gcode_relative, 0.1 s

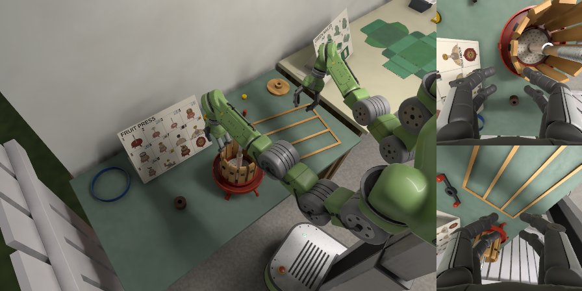R 479 -335 195, -1 40 -92, -97 -22 -8, 35, tips 19 -26 147, 18 26 147, -18 26 147, -18 -26 146. L 651 79 203, -2 -6 -100, -98 22 1, 45, tips 19 31 146, 18 -31 147, -18 -31 147, -18 36 147. Base. Camera 201 627 1220, 36 -43 -83, -77 -63 0

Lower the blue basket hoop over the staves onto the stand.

T1 G91 G1 X0.5 Y0.5 Z-0.1 A0.0 B0.0 C0.0 S35.0
T2 G91 G1 X1.3 Y21.2 Z-13.3 A-0.6 B0.1 C-5.1 S45.1
T2 M100 (ring) 0.0 -1.0 -0.1
